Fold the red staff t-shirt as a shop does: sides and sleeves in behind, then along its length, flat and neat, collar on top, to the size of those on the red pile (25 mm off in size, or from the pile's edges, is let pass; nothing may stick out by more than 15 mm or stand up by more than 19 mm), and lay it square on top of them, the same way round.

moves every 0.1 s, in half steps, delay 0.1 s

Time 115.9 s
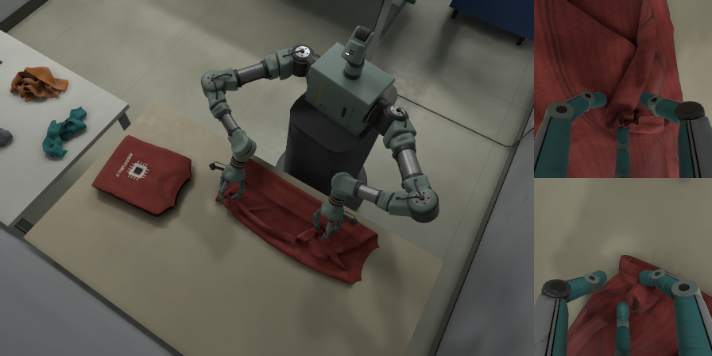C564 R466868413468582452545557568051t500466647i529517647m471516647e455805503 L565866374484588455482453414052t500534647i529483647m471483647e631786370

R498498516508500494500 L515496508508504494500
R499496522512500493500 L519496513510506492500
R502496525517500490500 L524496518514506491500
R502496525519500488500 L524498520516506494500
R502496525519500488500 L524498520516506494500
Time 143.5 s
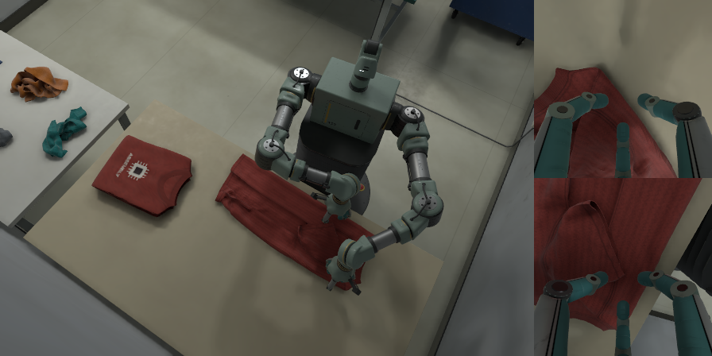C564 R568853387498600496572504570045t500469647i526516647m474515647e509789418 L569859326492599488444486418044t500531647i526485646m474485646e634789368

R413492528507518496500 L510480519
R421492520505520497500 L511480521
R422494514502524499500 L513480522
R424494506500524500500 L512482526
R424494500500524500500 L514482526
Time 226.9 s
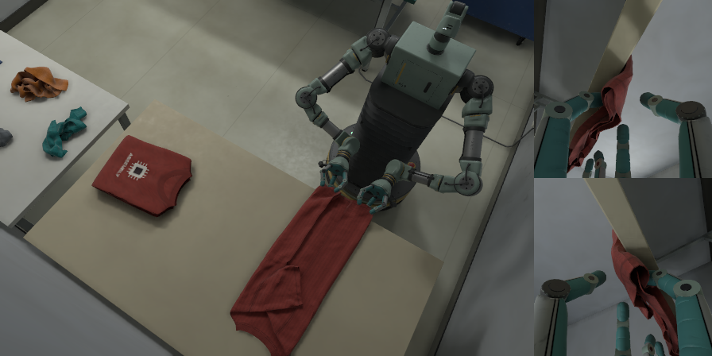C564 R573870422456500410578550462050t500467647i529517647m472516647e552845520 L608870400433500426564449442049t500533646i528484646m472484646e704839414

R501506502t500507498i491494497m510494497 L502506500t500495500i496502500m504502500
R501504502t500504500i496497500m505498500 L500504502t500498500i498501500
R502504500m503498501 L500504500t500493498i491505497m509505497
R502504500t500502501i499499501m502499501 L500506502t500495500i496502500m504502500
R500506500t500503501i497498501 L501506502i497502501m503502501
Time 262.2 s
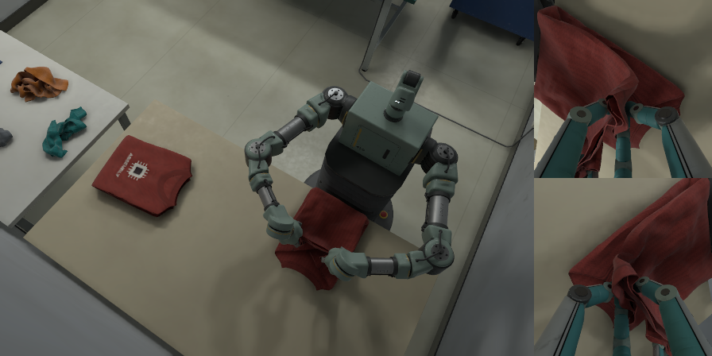C564 R533851363528594517596473489002t500492645i510506646m493501644e500800422 L568851341505594533547527416002t500509645i510495646m493496645e635795331

R490530483505500497500 L490530483505500497500
R490530483505500497500 L490528483505500495500
R491528486505500497500 L489530485505500495500
R489528487505500497500 L489528485505500497500
R489526487505500497500 L491528487505500497500
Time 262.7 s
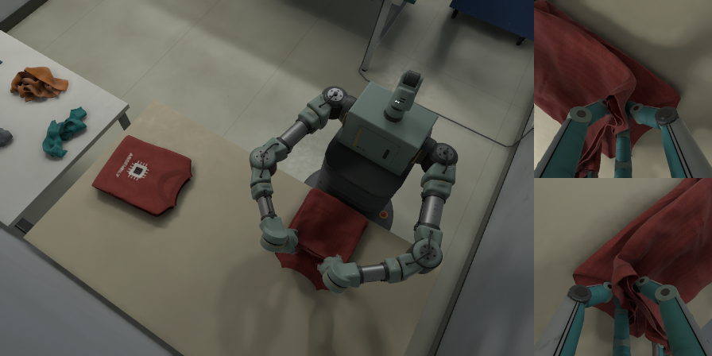C564 R530859359531592522595471487002t500492645i510506646m493501644e505805417 L566858337509592538547529417002t500509645i510495646m493496645e629801332

R491526487505500497500 L493524488505500497500
R494524490505500497500 L494522490
R496520493 L496520493503500497500
R499512498502500499500 L497512497
hold
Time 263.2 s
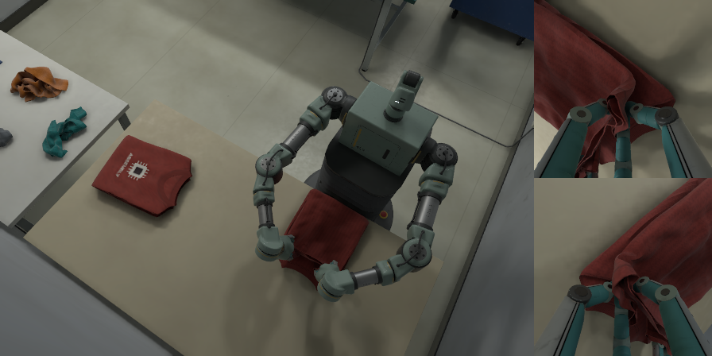C564 R528865356534591526594469486002t500492645i510507646m493501644e511809411 L564865333511590541548531418002t500509645i510495646m493496645e623806335

hold
R501496502
hold
hold
hold
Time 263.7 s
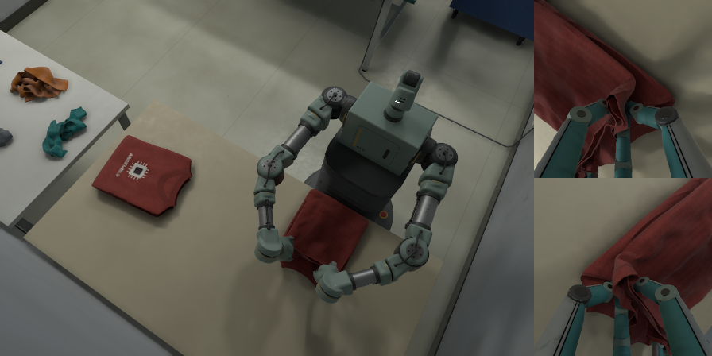C564 R528865355534590526594468486002t500492645i510506646m493501644e511809411 L563865333511590541548531418002t500509645i510495646m493496645e623806335

hold
hold
R503496505
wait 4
R500498502t500511494i482489488m515494490 L502498500t500488493i482509489m516508490
R500500502498500501500t500503498i490494494m507499496 L500498500500498502500t500496497i491505495m507503496
Rt500494501i501500499m496505501 L500500500498498501500t500505500i501499499m497497500
R500500502t500492502i503501500m493507502 L500500500497500503500t500507502i504497501m494496502
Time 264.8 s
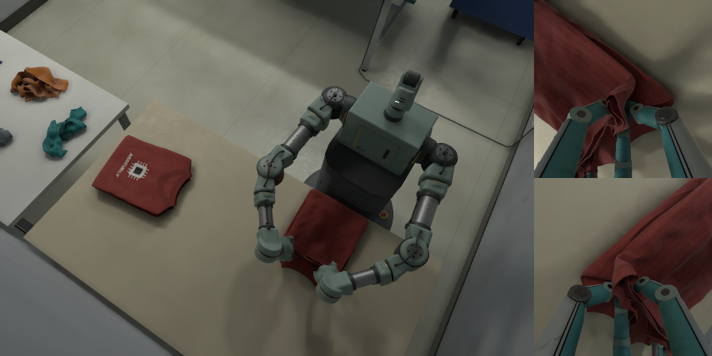C564 R528865355534590526594469486002t500492645i510507646m493501644e511809411 L563865333511590541548531418003t500509645i510495646m492496645e623806335

R500498500498500501500t500488502i507504500m489510502 L500500500t500511502i508494501m490493502
R500498500t500493501i506503500 L500498498498500501500t500507501m492495501
R500498500495500503500t500493500i507504500m493505501 L500498500498500501500t500507500i507496500m493496500
R498498500t500497500i504502501 L500498500t500502500i503498500m497498500
R498498500495500503500t500495500i505502500m496502500 L500498498495500503500t500505500i504498500m496497500
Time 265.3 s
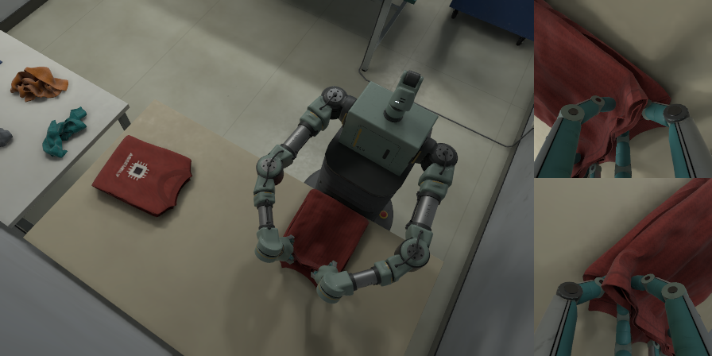C564 R528866355533591524594470487025t500480647i517510646m482511646e510809412 L563866332509591540548531418024t500520647i518490647m483490646e623806335

R497498497t500496500i504502500 L499498496i503498500m496498500
R497498495495500503500t500495500i504503500m496502500 L497498495495500503500t500505500i505497500m495497500
R495498495495500503500i503502500 L495496495495500503500i503498500m497498500
R495496495495500503500t500495500i504502500m495502500 L495498495495500505500t500505500i505497500m496497500
R495496495495502503500i503502500m496502500 L495496495495500505500i503498500m497498500
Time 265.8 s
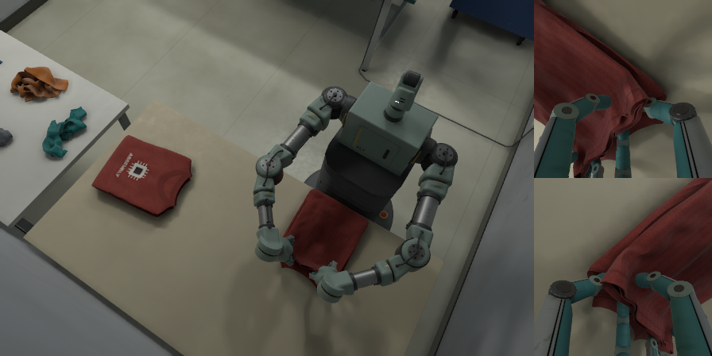C564 R527866353531593521595471488037t500473647i523514646m477513647e510809412 L562866331508593537548529417037t500527647i523487646m477487646e624806335

R497496495495502503500t500495500i505503500m495503500 L497496495495500503500t500505500i505497500m495497500
R495496495495500505500 L495496495495500503500i503498500
R494498492493500504500 L494498490493500504500
R491496487493500504500 L491498487493500504500
R491498486493500504500 L491498486493500504500
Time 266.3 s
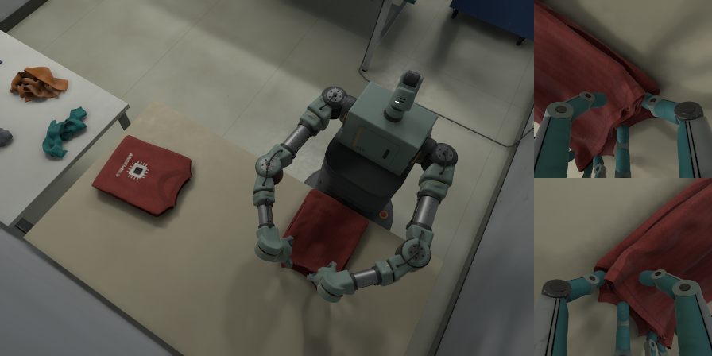C564 R525866351529594518596473488049t500467647i528517646m472516647e510809412 L560866329505594533547527416049t500532647i528484647m472483647e624806335

R489496485492500506500 L489496485493500504500
R489496485490500506500 L490496483492500506500
R489496485490500506500 L489496485490500506500
R489496485492500506500 L489496485490500506500
R489498485492500506500 L489496485490500506500
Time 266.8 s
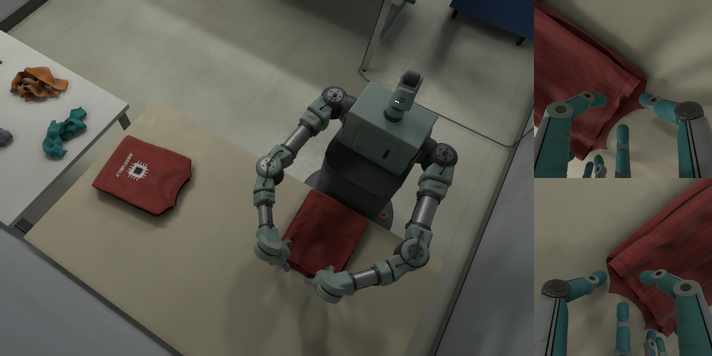C564 R522866347525596511597476490050t500467647i529517646m471517647e511809411 L558866324501596527546523414049t500533647i528483647m471483647e623806335

R490496483492500506500 L490496483492500506500
R489496485491500504500 L490498483492500506500
R491496486491500504500 L489498485493498504500
R489496487492500506500 L489496485493500504500
R489490487492500506500 L491488486493500504500
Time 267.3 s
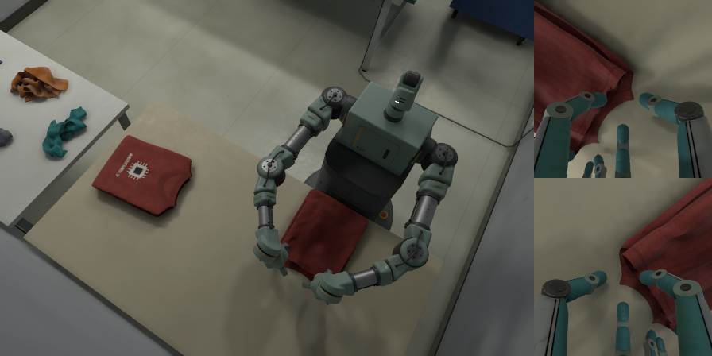C564 R519866343521598506597479491050t500467647i529517646m471517647e512809411 L555866320497598522545521413049t500533647i528483647m471483647e622806335

R491482487493500504500 L491480486493500504500
R493474488493500504500 L493474488493500504500
R492472490493500504500 L492474490493500504500
R492472490493500504500 L492474490493500504500
R492472490493500504500 L493472488493500504500
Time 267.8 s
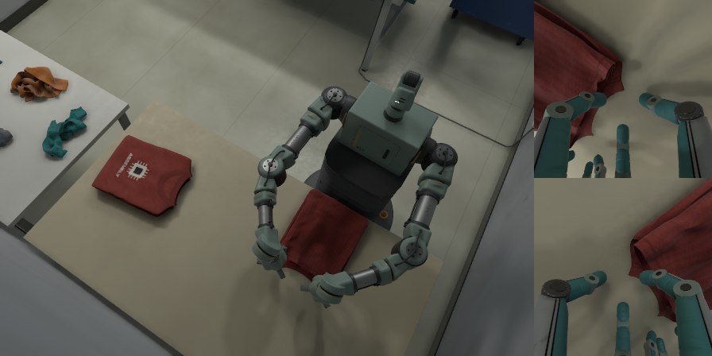C564 R517862339517599500598483492050t500467647i529517646m471517647e512806410 L552862316494599516544517412049t500533647i528483647m471483647e621804336

R496468493495500505500 L494468492495500505500
R499464498495500505500 L499464496495500505500
R500460500495500503500 L500460500495500505500
R500458502495500503500 L502458500495500503500
R500458502495500503500 L500456500495500503500
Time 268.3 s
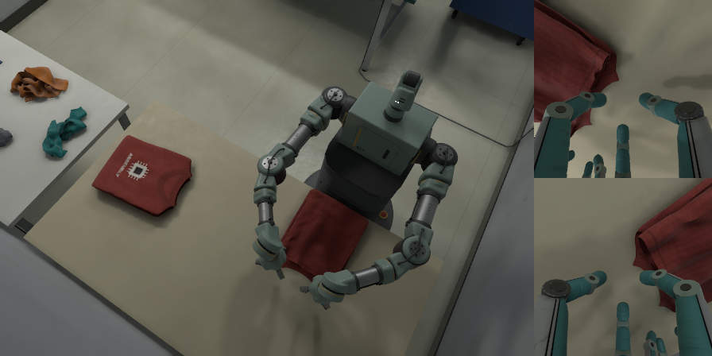C564 R515856337514599496599485493050t500467647i529517646m471517647e512803410 L551856314491599512544515411049t500533647i528483647m471483647e622801335

R500458502495500503500 L500458500495500503500
R500460500495500503500 L500458500495500503500
R500460500495500503500 L502460500495500503500
R501472502 L501472502
hold
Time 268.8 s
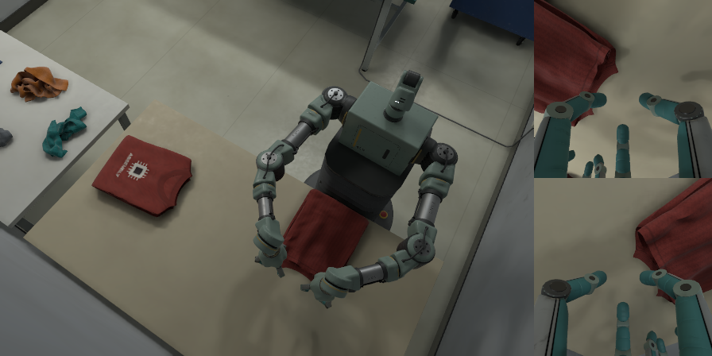C564 R515848336512599493599487494050t500467647i529517646m471517647e511798411 L551848314489599509544513411049t500533647i528483647m471483647e623796335

hold
L501498502
hold
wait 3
L503498505
hold
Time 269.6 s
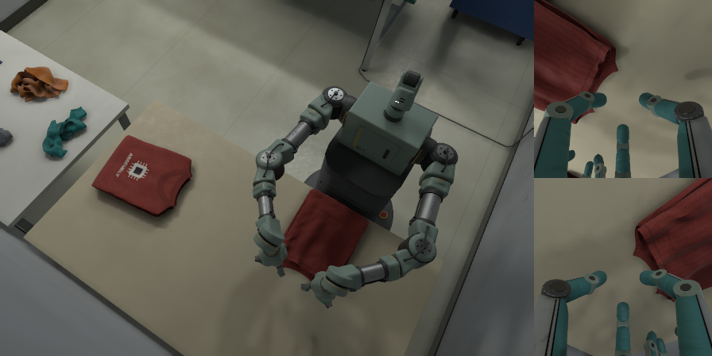C564 R515846336512599492599488494050t500467647i529517646m471517647e510798411 L551846314488599508543512411049t500533647i528483647m471483647e623795335

hold
hold
B499500500
B491500500
B477500500
B461500500
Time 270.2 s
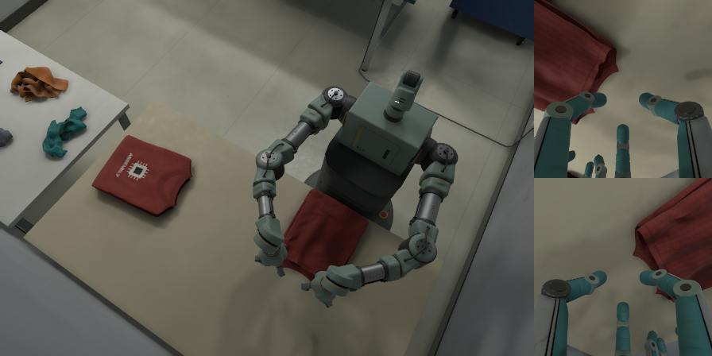C564 R515847337512599492599488494050t500467647i529517646m471517647e511798412 L551847314489599508544513411049t500533647i528483647m471483647e624795336

B449500500
B442500499
B442500499
B448500500
B460500500
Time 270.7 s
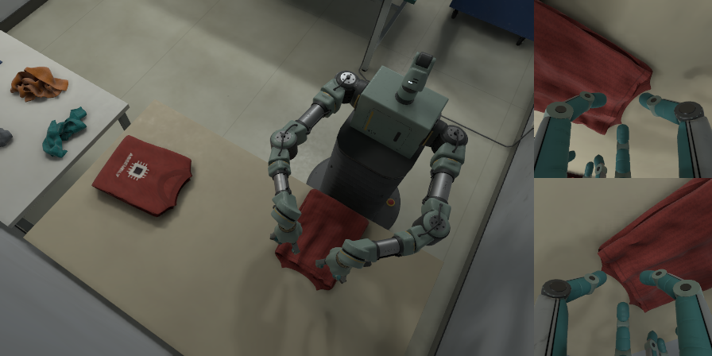C564 R530845359511599492599488493050t500467647i529517646m471517647e524797433 L566845336488599508543512411049t500533647i528483647m471483647e639794356

B475500500
L497502495
hold
hold
hold
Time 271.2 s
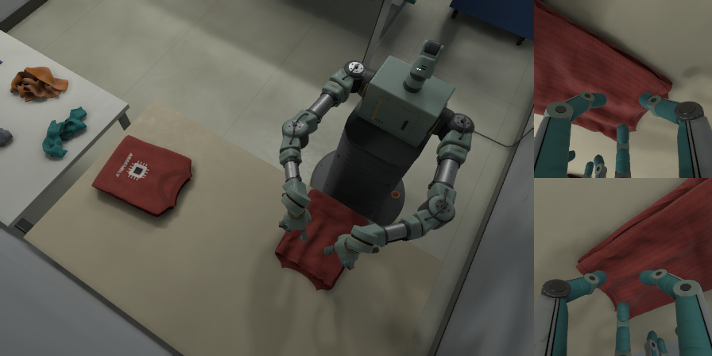C564 R536846367512599492599488493050t500467647i529517646m471517647e532798441 L572846345488599508543512411049t500533647i528483647m471483647e644795366

hold
hold
hold
hold
hold
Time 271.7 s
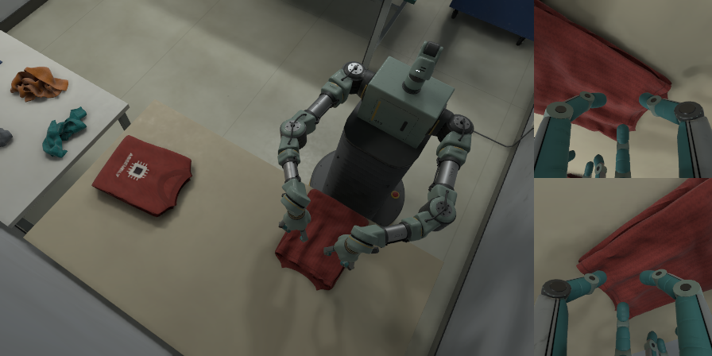C564 R536846367512599492599488494050t500467647i529517646m471517647e531797442 L572846345488599508543512411049t500533647i528483647m471483647e645795365

hold
hold
R491490527t500497500i502501500m498501500 L503496505500490500500t500502500i502499500m498499500
R478484546498500501500t500489500i509505500m491505500 L501496504500482498500t500511500i509495500m491495500
R466480562t500481500i516509500m484509500 L501498506500474498500t500519500i516491500m484491500
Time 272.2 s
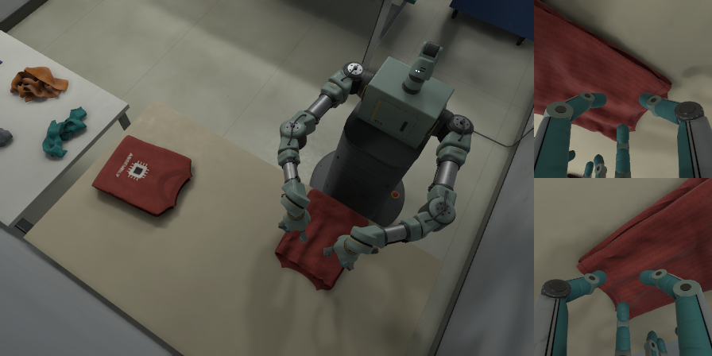C564 R536846368512599492599488494051t500467647i529517646m471517647e531798443 L572846345488599508544512411050t500533647i529483647m471483647e645795365

R466480564495500503500t500476500i521512500m478512500 L498498510500472498500t500524500i522488500m479488500
R468480562495500505500t500474500i524514500m476514500 L498498510500470498500t500525500i524486500m476487500
R473482561495500505500t500479500i521512500m479512500 L498498510500470498500t500527500i524486500m476486500
R474482557494500507500m487508499 L498496510500468498500t500522500i519489500m481489500
R474482555492500506500t500494499 L497498512500468498500i513492499m487492499
